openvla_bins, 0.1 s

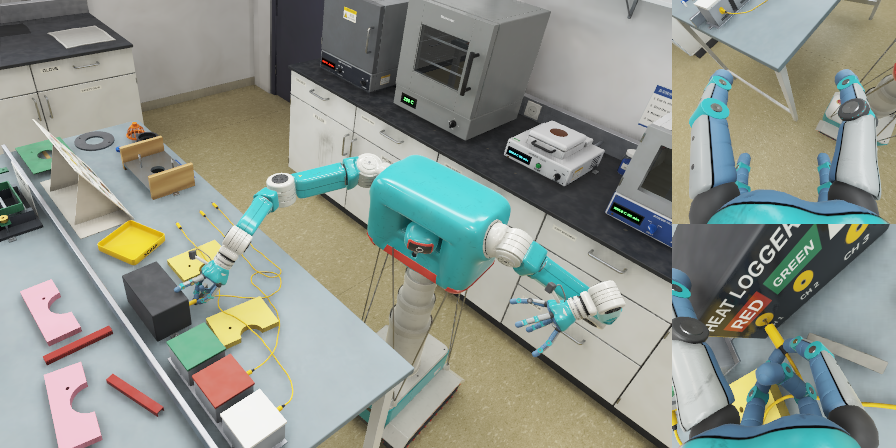R -412 225 1556, -56 83 8, 49 25 83, 67, tips 0 -98 105, 8 0 124, 0 -17 79, -7 0 124. L 506 275 1386, -83 42 37, -25 -87 42, 126, tips 0 73 123, 73 0 123, 0 -73 123, -73 0 123. Base. Camera 1214, 8 -78 -61

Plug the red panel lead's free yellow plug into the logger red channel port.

128 128 128 128 128 128 136 128 128 128 128 128 128 128 128 128 128 128 128 128 128 128 128 128 128 255 128 128 128 128 128 128 128 128 128 128 128 128 128 128 128
